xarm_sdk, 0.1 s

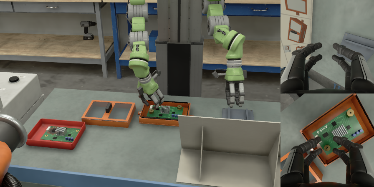R 485 -54 73, -26 17 -95, 53 85 0, 29, tips 18 -22 147, 18 23 147, -18 22 146, -18 -22 147. L 549 302 140, 37 8 -93, -91 -18 -37, 27, tips 18 21 146, 18 -21 147, -18 -21 147, -18 21 146. Base. Camera 1821 212 917, -84 -20 -50, -21 98 -5
right.set_servo_cartesian([484.9, -53.8, 72.8, 179.8, -18.0, 147.7])
right.set_gripper_position(196)
right.move_thumb(18.1, -22.4, 146.8)
right.move_index(18.4, 22.7, 147.0)
right.move_middle(-18.4, 22.4, 146.4)
right.move_ring(-18.4, -22.2, 146.6)
left.set_servo_cartesian([548.9, 302.0, 140.1, -158.0, 0.5, -78.7])
left.set_gripper_position(180)
left.move_thumb(18.3, 21.3, 146.2)
left.move_index(18.4, -21.5, 146.6)
left.move_middle(-18.4, -21.5, 146.5)
left.move_ring(-18.4, 21.3, 146.4)
base.move(0.0, 0.0, 0.0)

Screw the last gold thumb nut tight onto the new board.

right.set_servo_cartesian([485.4, -52.8, 73.3, 170.1, -15.4, 176.1])
right.set_gripper_position(198)
right.move_thumb(18.1, -22.0, 146.7)
right.move_index(18.4, 22.5, 147.0)
right.move_middle(-18.4, 22.0, 146.4)
right.move_ring(-18.4, -22.3, 146.6)
left.set_servo_cartesian([548.9, 302.1, 140.0, -158.1, 0.5, -78.7])
left.set_gripper_position(181)
left.move_thumb(18.4, 20.7, 145.8)
left.move_index(18.4, -21.4, 146.7)
left.move_middle(-18.4, -21.8, 146.6)
left.move_ring(-18.4, 21.6, 146.5)
base.move(0.0, 0.1, 0.0)
